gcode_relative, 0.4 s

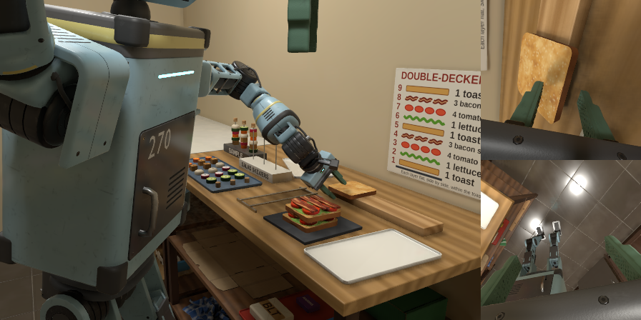R 360 -240 467, 0 0 -100, 0 -100 0, 110. L 407 529 44, 55 46 -70, -53 -45 -72, 46. Base. Camera 403 -729 457, -23 94 -25, 97 23 0

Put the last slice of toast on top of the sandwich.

T2 G91 G1 X17.7 Y14.7 Z-7.5 A0.6 B-0.1 C0.5 S34.0
